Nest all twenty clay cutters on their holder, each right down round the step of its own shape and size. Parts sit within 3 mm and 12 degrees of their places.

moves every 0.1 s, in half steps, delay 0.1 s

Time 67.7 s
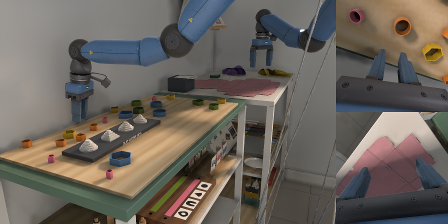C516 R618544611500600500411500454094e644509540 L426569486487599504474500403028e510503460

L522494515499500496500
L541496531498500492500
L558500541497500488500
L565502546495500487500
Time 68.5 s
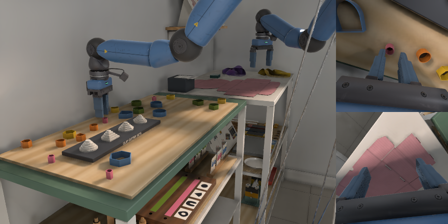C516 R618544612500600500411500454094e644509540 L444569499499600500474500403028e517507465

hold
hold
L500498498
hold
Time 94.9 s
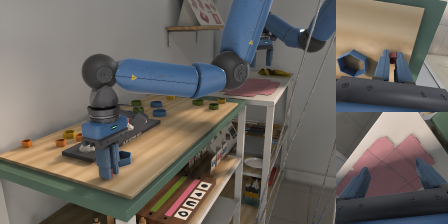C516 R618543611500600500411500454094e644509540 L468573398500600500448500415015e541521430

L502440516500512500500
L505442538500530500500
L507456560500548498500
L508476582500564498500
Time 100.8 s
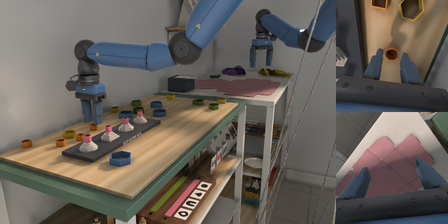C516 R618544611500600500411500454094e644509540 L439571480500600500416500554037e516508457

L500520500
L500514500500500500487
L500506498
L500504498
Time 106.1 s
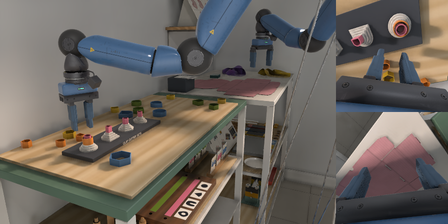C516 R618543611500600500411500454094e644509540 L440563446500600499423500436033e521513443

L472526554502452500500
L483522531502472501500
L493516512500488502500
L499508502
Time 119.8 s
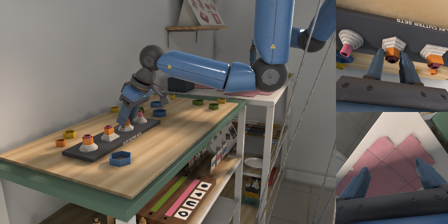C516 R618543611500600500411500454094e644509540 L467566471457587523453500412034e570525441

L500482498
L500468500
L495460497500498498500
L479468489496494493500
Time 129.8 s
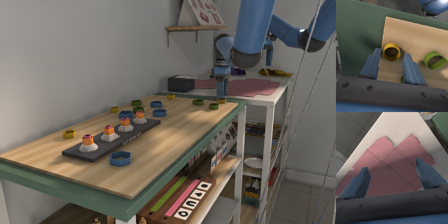C516 R618544611500600500411500454094e644509540 L562570562500600500455499411046e565516482

L500524500
L500520500
L500514500502500500487
L500508500
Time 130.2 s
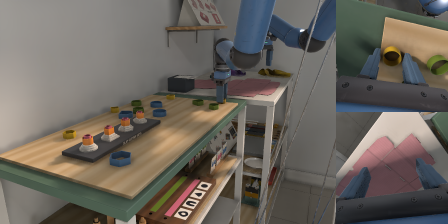C516 R618544611500600500411500454094e644509540 L562575562500600500455500411046e565516482

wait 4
L500500500500500500495
hold
hold
L500490498
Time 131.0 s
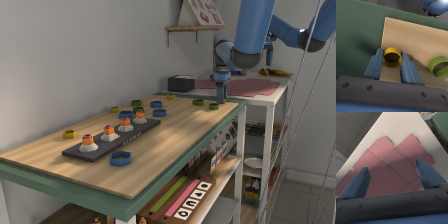C516 R618543611500600500411500454094e644509540 L561575562500600500455500411037e565516482

L500476498
L496454493
L488438484
L468442465498496500500
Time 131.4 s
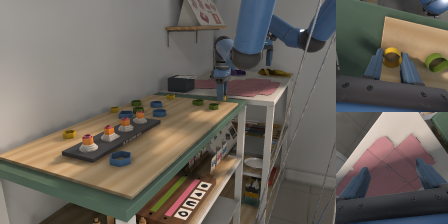C516 R618544612500600500411500454094e644509540 L561568561500600501455501411037e565517480

L449454443498494500500
L431474420500494500500
L417490405500492500500
L411498400498490500500
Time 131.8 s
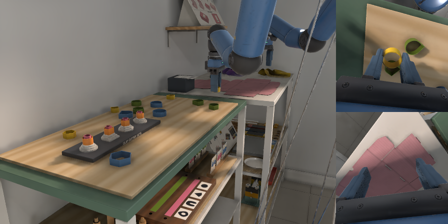C516 R618544612500600500411500454094e644509540 L551560550500600501458501409037e562520472

L411500399498490500500
L413502398498490500500
L413502398498490500500
L411502400499492502500
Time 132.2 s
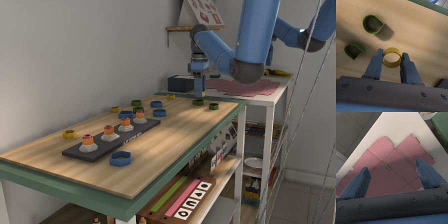C516 R618543611500600500411500454094e644509540 L532559528501600500465501406037e560524457

L411502399499492502500
L411500399498490500500
L411500399498490500500
L409502399499490502500
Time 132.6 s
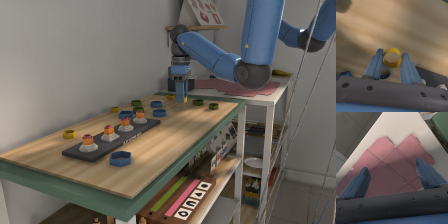C516 R618543611500600500411500454094e644509540 L510559503501600501472501404037e561525447

L409502399499490502500
L411500399498490500500
L411500399498492500500
L411502399498492500500
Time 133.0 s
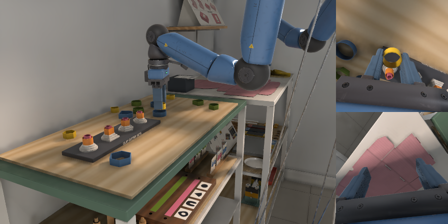C516 R618544611500600500411500454094e644509540 L491559481501600501479501402037e557525446

L411502399499490502500
L409502399499490502500
L409502399498490500500
L408502397498490500500
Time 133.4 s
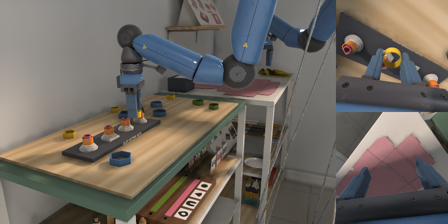C516 R618544611500600500411500454094e644509540 L471560459500600501486501401037e545523445

L411502399499490502500
L417502407499492502500
L429502421498494500500
L451502442498496500500
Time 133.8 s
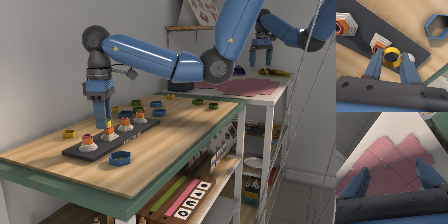C516 R618543611500600500411500454094e644509540 L453560439500600500493500400037e530518440

L470502464500496502500
L485500483
hold
hold
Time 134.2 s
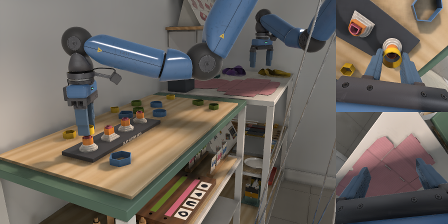C516 R618543611500600500411500454094e644509540 L448561432500600500495500400037e526516438

hold
L500504498
L500510498
L500518500
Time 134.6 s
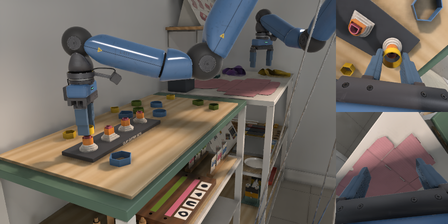C516 R618544611500600500411500454094e644509540 L448561432500600500495500400037e526516438

L500524500
L500526500
L500524500
L502518500
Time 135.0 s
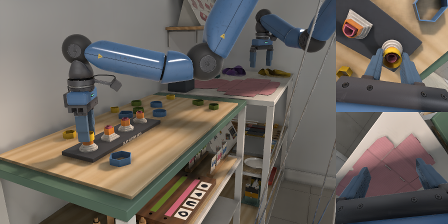C516 R618544611500600500411500454094e644509540 L448567432500600500495500400037e527516438

L502514500
L500508500
L500504500500500500510
L500502500500500500508
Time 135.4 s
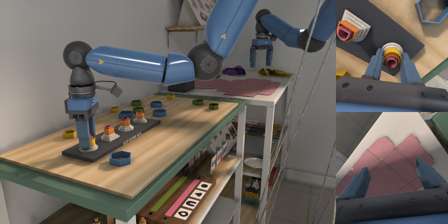C516 R618543611500600500411500454094e644509540 L448569432500600500495500400037e527516438

hold
hold
hold
hold
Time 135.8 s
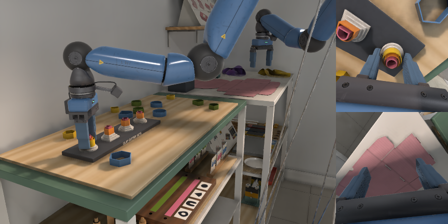C516 R618544611500600500411500454094e644509540 L448570432500600500495500400045e527516438

hold
hold
L500490500
L500478500
L500464500
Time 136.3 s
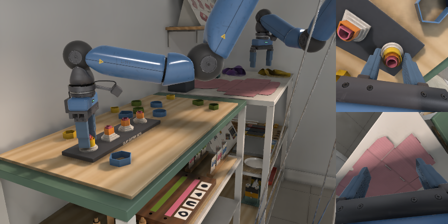C516 R618543611500600500411500454094e644509540 L448567432500600500495500400045e527516438

L501456504500500500497
L499462523500498500500
L499476546499496502500
L500490574500492506500
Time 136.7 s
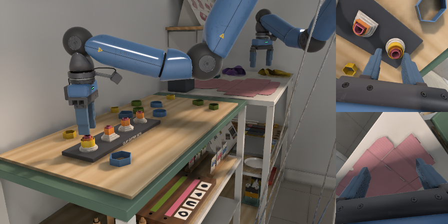C516 R618543611500600500411500454094e644509540 L447560437499600500496500400042e527516440

L500498601500490508500
L500500617500488508500
L500498624500488508500
L500500626500488508500
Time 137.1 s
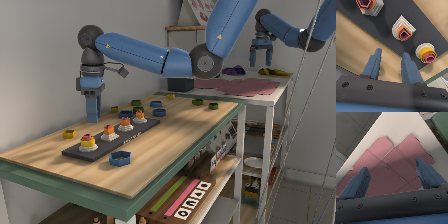C516 R618544612500600500411500454094e644509540 L448560462493600499505499400042e529517448

L498500626500488510500
L498500626500486510500
L500502626500486510500
L500506626500488510500
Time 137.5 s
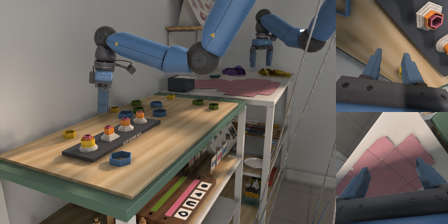C516 R618543611500600500411500454094e644509540 L447560486486599497514499401042e528516456

L500512626500488508500
L498520626500488508500
L497526622500488508500
L499528612498488509500
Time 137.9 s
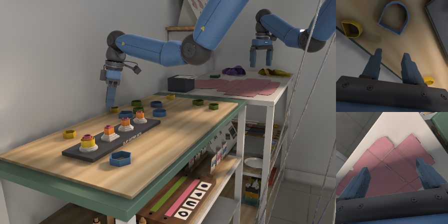C516 R618544611500600500411500454094e644509540 L447564518480598494525499403042e523508473

L501524597498490509500
L500516568500494506500
L499508539501496504500
L500502516
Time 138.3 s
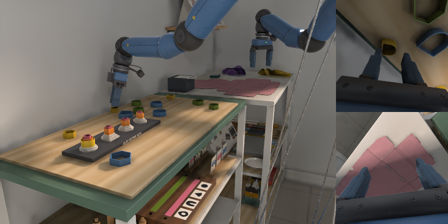C516 R618544612500600500411500454094e644509540 L447568534475597491530499405042e520500485

hold
L498498499
hold
L500500498
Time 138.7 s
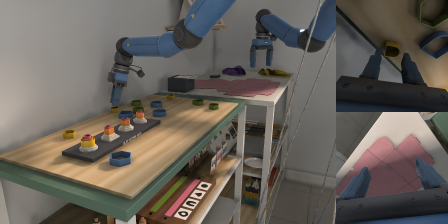C516 R618543611500600500411500454094e644509540 L447568534475597492531500405042e520499485

L500504498
L500510498
L500518498
L500524498
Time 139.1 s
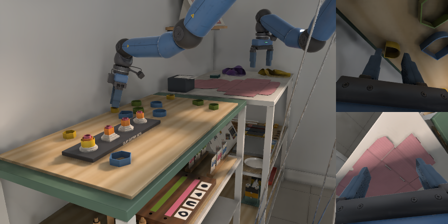C516 R618544612500600500411500454094e644509540 L447571534475597492530500405042e519499485

L500520500
L500514500500500500487
L500508500
L500504500
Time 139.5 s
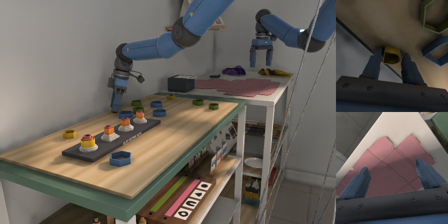C516 R618544612500600500411500454094e644509540 L447574534475597492530500405042e518498486

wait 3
L500500500500500500496
hold
hold
L502488500500500500505
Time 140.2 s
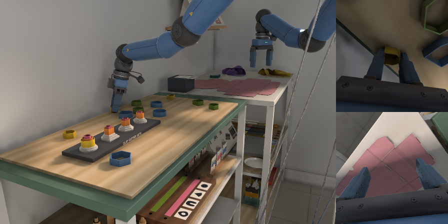C516 R618544611500600500411500454094e644509540 L447575534475597492530500405032e518497486

L501474498500502500500
L500454494500506500500
L500440485500512500500
L502442467500528500500
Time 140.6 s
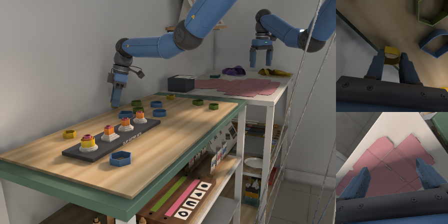C516 R618544612500600500411500454094e644509540 L447565533475597493526500403032e521502483

L505454445500544500500
L508474424500560500500
L509490411500572498500
L511498404500578498500
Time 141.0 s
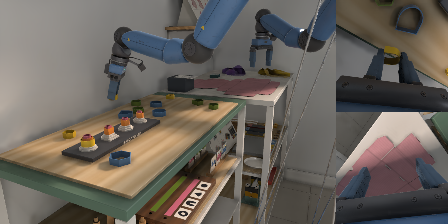C516 R618544612500600500411500454094e644509540 L449559517475597505482500402032e528512469

L511500404500580500500
L512502406498580500500
L512502406498580500500
L514500406500580500500
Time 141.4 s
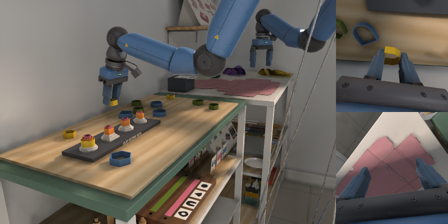C516 R618543611500600500411500454094e644509540 L451559499480597517435500424032e533518458

L513500404500580500500
L515502403498580500500
L515502403498580500500
L515502403500580500500
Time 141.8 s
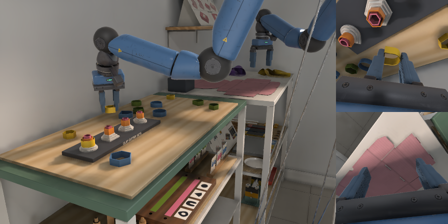C516 R618543611500600500411500454094e644509540 L455559475495597526402500482032e534519447

L513502404500578500500
L513504410498572500500
L512502423498562500500
L509502446498544500500
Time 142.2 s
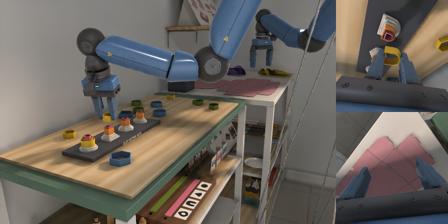C516 R618543611500600500411500454094e644509540 L457560456509596525406500535032e531518442

L504500468498528500500
L502500485500514500500
L501500496500504500500
L500500500
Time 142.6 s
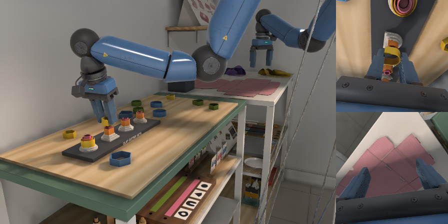C516 R618544611500600500411500454094e644509540 L458560451512597523412500547032e530518440

hold
hold
L500504502
L500508502500502500500
L500518502
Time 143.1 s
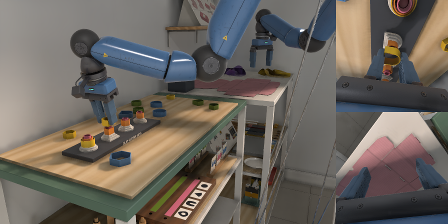C516 R618543611500600500411500454094e644509540 L458561452512597523412500548032e530518441

L500526500
L502528500
L500524498
L500518498
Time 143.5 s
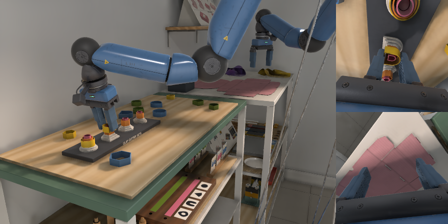C516 R618543611500600500411500454094e644509540 L458567452512597523412500548032e530518441

L500510500
L502506500
L500504500500500500510
L500502500500500500509
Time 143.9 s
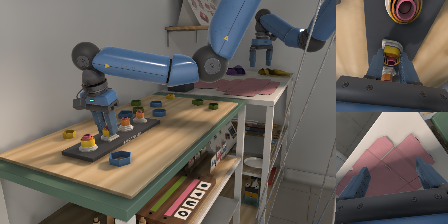C516 R618544611500600500411500454094e644509540 L458569452512597523412500548032e531518441

hold
L500500500
hold
hold
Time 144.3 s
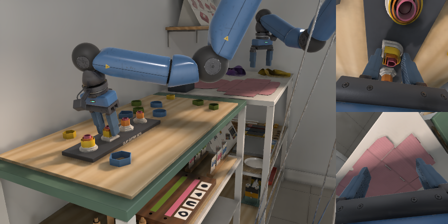C516 R618543611500600500411500454094e644509540 L458569452512597523412500548041e531518441

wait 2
L500490500
L500480500
L500466500
L496458501498498500503
